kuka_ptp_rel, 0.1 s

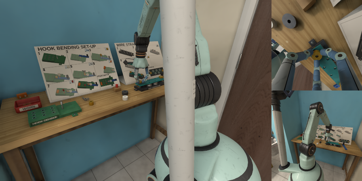R joints 31 12 112 7 47 43, 358 -220 59, 1 -1 -100, 20 -98 1, 22, tips 0 -19 146, 17 9 146, -17 10 146. Torso joints 200. Base. Camera -162 439 364, 59 -70 -41, -76 -65 2

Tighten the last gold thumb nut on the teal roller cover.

PTP_REL {A1 -0.05, A2 0.10, A3 -0.05, A4 -0.08, A5 -0.05, A6 12.72}
GRIP(7.5)
